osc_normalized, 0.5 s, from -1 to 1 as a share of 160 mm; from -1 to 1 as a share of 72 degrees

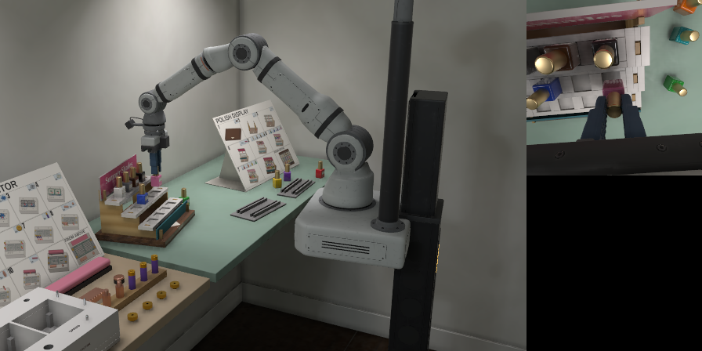R 700 -50 174, 0 0 -100, 7 -100 0, 17. Camera -242 1734 807, 29 -90 -31, -95 -31 1

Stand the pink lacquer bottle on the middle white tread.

[0.011, 0.016, -0.065, 0.001, 0.002, 0.006, 0.80]
